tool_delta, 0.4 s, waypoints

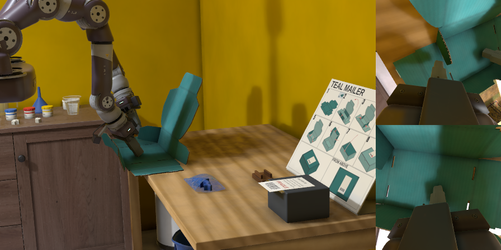R -186 522 2020, 44 84 32, 58 0 -81, 0. L -198 488 2207, 36 89 -27, -30 -17 -94, 0. Base. Camera 1322, -1 21 98, 100 4 0

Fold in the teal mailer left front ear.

R495500508500499500501 L461508451491487469500 B500500500
